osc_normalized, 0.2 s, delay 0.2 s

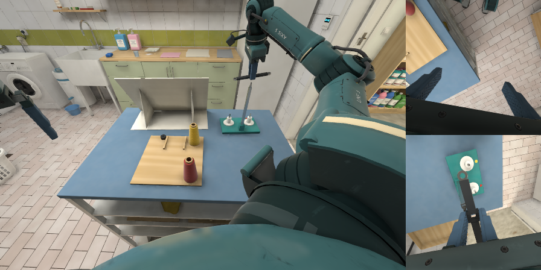R 387 -621 297, 2 -24 -97, 72 -67 18, 21. L 459 69 318, 0 0 -100, 0 100 0, 110. Base. Head -44 42. Camera 89 -58 509, 54 -52 -67, -69 -72 0

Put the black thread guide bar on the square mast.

[-0.001, 0.000, -0.002, 0.000, 0.000, 0.000, 1.00, 0.000, 0.000, 0.000, 0.000, 0.000, 0.000, -1.00, 0.000, 0.000, 0.000, 0.000, 0.000]
